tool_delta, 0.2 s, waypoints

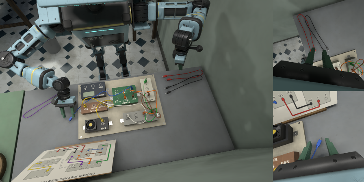R -420 893 226, 4 70 -71, -100 0 -6, 46. L 265 715 477, 25 96 -9, -35 1 -94, 25. Base. Camera 932, 0 91 40, 100 0 0

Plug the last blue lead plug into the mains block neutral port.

R498498510485491517490 L500500500500499501500 B501500500
